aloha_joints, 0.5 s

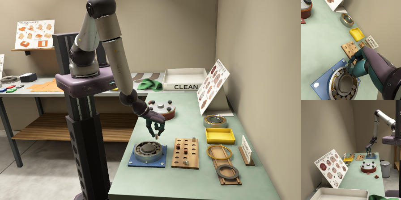R joints 3 56 11 120 -64 -27 0, 412 150 938, 1 0 -100, 40 92 0, 4, tips 15 33 124, 17 58 125, 6 44 65, -9 41 58, -21 40 52. Torso joints 878. Base. Camera 1113 -409 1461, -74 56 -37, 62 78 -6
[0.061, 0.973, 0.192, 2.090, -1.116, -0.469, -0.002, 0.04, 0.015, 0.033, 0.124, 0.017, 0.058, 0.125, 0.006, 0.044, 0.065, -0.009, 0.041, 0.058, -0.021, 0.040, 0.052, 0.878, 0.000, 0.000, 0.000]

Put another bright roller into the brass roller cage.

[0.148, 1.001, 0.125, 2.163, -1.207, -0.554, -0.099, 0.00, 0.016, 0.044, 0.121, 0.018, 0.048, 0.121, 0.006, 0.045, 0.063, -0.010, 0.044, 0.055, -0.021, 0.041, 0.051, 0.878, 0.000, 0.000, 0.000]
